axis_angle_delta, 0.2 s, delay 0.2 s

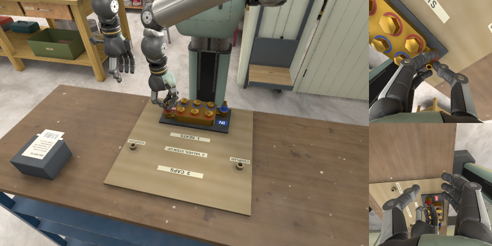R 393 -257 181, 0 0 -100, -100 1 0, 45, tips 0 -32 145, 23 30 147, 0 31 147, -23 30 147. L 420 -84 88, -7 7 -100, 62 -78 -10, 9, tips 0 13 145, 23 4 145, 0 -14 147, -23 -1 145. Base. Camera 1013 140 618, -68 -18 -71, -24 97 -2

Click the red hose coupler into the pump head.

right position: 0.0 0.0 0.0; gripper: 4.5; thumb: 0.0 0.0 0.0; index: 0.0 0.0 0.0; middle: 0.0 0.0 0.0; ring: 0.0 0.0 0.0
left position: 0.0 0.0 -1.5; rotation: -0.24 -0.87 0.43 0.1; gripper: 0.0; thumb: 0.0 -0.6 -0.2; index: 0.0 -0.1 0.0; middle: 0.0 0.7 -0.1; ring: 0.0 0.0 0.0
